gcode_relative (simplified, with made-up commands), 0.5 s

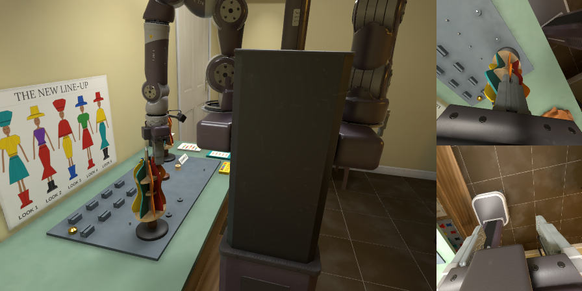R 303 -280 350, 0 0 -100, 0 -100 0, 94. L -10 378 273, -2 1 -100, -71 -70 1, 3. Base. Camera -712 -6 621, 90 24 -35, 26 -96 2

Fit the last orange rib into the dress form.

T2 G91 G1 X1.0 Y0.9 Z-3.4 A0.0 B0.1 C2.1 S0.2
